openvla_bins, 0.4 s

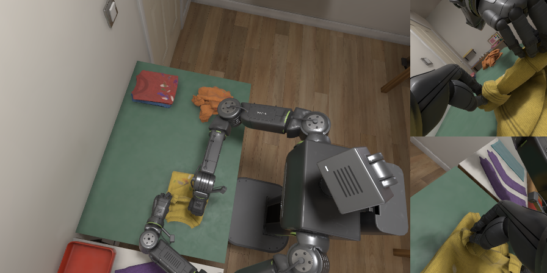R -20 292 1041, -2 20 98, -27 94 -20, 1, tips 12 28 105, 18 41 105, 4 42 105, -11 38 103, -23 39 92. L -152 259 1046, 8 -17 98, -25 95 19, 2, tips 13 -31 105, 18 -45 106, 8 -46 106, -11 -39 103, -24 -40 92. Base. Camera 1155, 7 -36 -93

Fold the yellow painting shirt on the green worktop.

125 138 136 128 128 128 2 128 128 128 128 128 128 128 128 128 128 128 128 128 128 128 125 138 137 130 130 129 0 128 128 128 128 128 128 128 128 128 128 128 128 128 128 128 128 128 128
